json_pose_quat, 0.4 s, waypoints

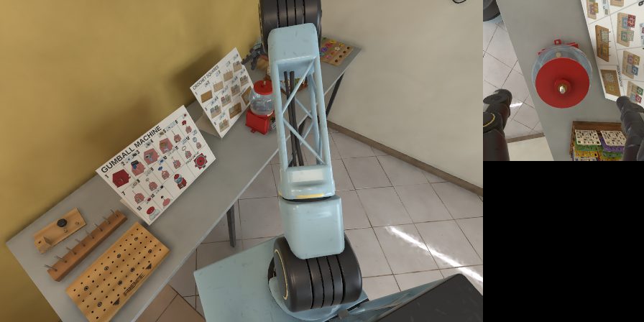R 855 -291 303, 2 1 -100, 96 28 2, 152, tips 0 -87 178, 30 124 157, 0 89 179, -30 125 157. Base. Camera 9 175 919, 56 -23 -80, -38 -93 0
{"arm": {"position": [0.855, -0.291, 0.303], "rotation": [0.004, 0.601, 0.799, 0.009], "gripper": 0.152, "thumb": [0.000, -0.087, 0.178], "index": [0.030, 0.124, 0.157], "middle": [0.000, 0.089, 0.179], "ring": [-0.030, 0.125, 0.157]}, "base": [0.000, 0.000, 0.000]}

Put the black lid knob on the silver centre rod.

{"arm": {"position": [0.851, -0.275, 0.305], "thumb": [0.000, -0.087, 0.176], "index": [0.030, 0.125, 0.158], "middle": [0.000, 0.085, 0.178]}}
